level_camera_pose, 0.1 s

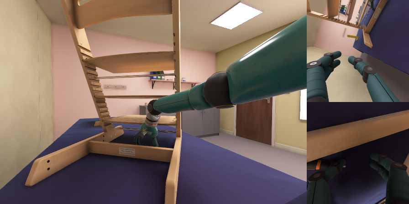R -48 252 642, -24 91 33, -87 -36 34, 59, tips 0 -39 146, 12 38 147, -12 38 147. L -355 102 84, -11 11 99, 32 94 -7, 18, tips 0 -15 144, 12 -47 147, -12 -51 147. Base. Head -32 1. Camera 283, 0 2 100, 100 0 0
R488563410476591533413464534059t500500500i500500500m500500500 L411525271489511599532594493018t500500500i500500500m500500500 B500500500 E500500

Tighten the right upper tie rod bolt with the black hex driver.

R489563412479591535411467532060t500499499 L411525271489511599532594493017i500501500m500499500 E501500
